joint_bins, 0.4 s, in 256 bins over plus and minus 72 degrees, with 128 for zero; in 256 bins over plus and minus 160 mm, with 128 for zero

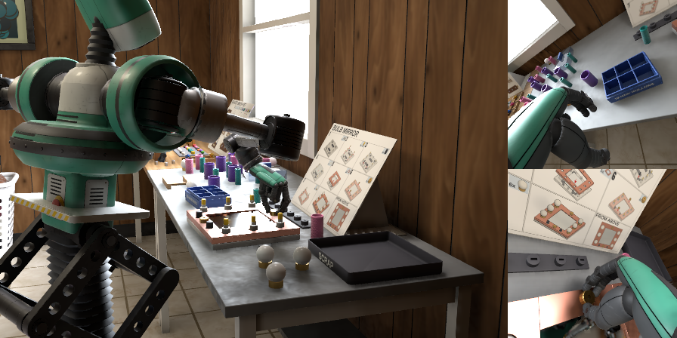R joints 80 22 -90 89 47 -109 131, 523 -104 813, -1 0 -100, 41 -91 0, 15, tips 12 32 124, 26 61 126, 5 62 125, -10 43 56, -22 42 51. L joints 96 99 -94 126 73 -49 23, 442 357 915, 1 0 -100, -98 17 -1, 61, tips 15 -9 125, 24 -85 125, 6 -84 125, -10 -41 66, -21 -39 60. Torso joints 226. Base. Camera -628 -1108 1222, 72 67 -19, 68 -73 -1

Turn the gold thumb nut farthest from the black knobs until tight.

138 115 117 103 159 123 165 1 128 128 128 127 126 127 127 129 128 128 128 128 128 128 128 128 128 128 128 128 128 128 162 128 128 128 128 128 128 128 128 128 128 128 128 128 128 128 128 128 128 128
